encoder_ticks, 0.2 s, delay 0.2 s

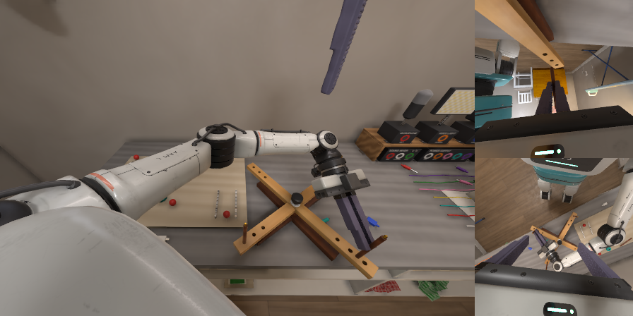R joints 149 1 -110 62 150 -105 58, 373 7 474, 0 0 -100, 0 100 0, 128. L joints 78 8 -89 52 141 -82 -92, 439 -104 137, -54 -67 -51, 78 -62 -2, 8. Torso joints 348. Base. Head 36 40. Camera 140 49 527, 62 44 -64, 58 -81 0
3747,2063,799,2753,3750,848,2711,128,2938,2135,1040,2636,3653,1118,1000,8,348,0,0,2048,2452,2505

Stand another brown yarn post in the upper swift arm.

3746,2065,799,2759,3750,852,2713,128,2908,2118,1082,2628,3610,1125,1003,0,350,0,0,2048,2452,2504
